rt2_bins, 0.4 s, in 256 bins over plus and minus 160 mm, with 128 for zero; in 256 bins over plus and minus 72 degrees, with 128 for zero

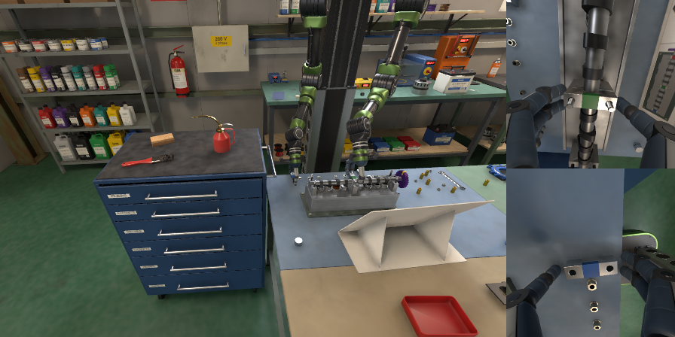R 293 -302 17, -3 1 -100, -100 2 3, 86, tips 0 -52 145, 12 51 147, -12 50 147. L 509 -82 150, 0 0 -100, 100 -1 0, 66, tips 0 41 140, 12 -42 144, -12 -41 142. Base. Camera 1364 -581 802, -83 4 -56, 6 100 -2

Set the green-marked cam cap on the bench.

0 128 128 128 128 128 128 80 128 128 128 128 128 128 128 128 128 128 128 137 128 128 128 153 128 127 128 128 129 128 128 130 128 128 128 128
